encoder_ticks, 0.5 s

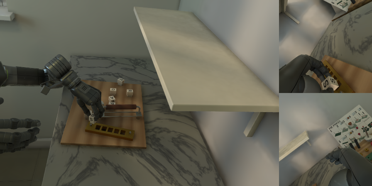R joints 121 61 -46 143 -101 90 -36, 371 -136 349, 52 78 -34, 83 -56 -1, 96, tips 15 -12 123, 21 106 124, 4 106 125, -13 107 122, -28 104 102. L joints 61 44 -30 131 50 -93 26, 490 178 83, 26 3 -97, -86 46 -21, 17, tips 16 -30 124, 24 -63 125, 6 -62 125, -10 -43 56, -22 -42 51. Torso joints 176. Base. Camera 578 -511 691, 9 82 -57, 99 -2 13
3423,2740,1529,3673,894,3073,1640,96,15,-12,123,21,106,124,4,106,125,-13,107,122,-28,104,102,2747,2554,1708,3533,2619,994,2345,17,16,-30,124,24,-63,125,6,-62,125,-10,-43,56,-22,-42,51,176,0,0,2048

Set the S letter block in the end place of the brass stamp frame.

3423,2740,1529,3672,895,3074,1640,96,15,-12,123,21,106,124,4,106,125,-13,107,122,-28,104,102,2782,2593,1660,3533,2639,1032,2375,3,17,-49,118,22,-55,122,6,-53,121,-10,-42,56,-22,-42,52,175,0,0,2049
